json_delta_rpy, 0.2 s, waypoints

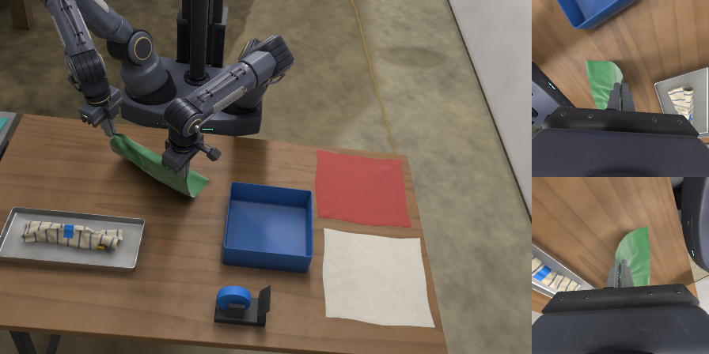R 413 -190 165, -8 15 -99, -86 48 14, 3. L 535 24 166, -16 0 -99, 85 -50 -14, 2. Base. Camera 1541 139 1248, -68 7 -73, -3 99 12

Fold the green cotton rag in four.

{"right": {"position": {"x": 22.7, "y": -12.4, "z": -18.5}, "rotation": {"roll": -0.5, "pitch": -0.7, "yaw": 0.0}, "grip": 0.00}, "left": {"position": {"x": 22.7, "y": -13.6, "z": -18.9}, "rotation": {"roll": -0.5, "pitch": -0.7, "yaw": 0.0}, "grip": 0.00}}
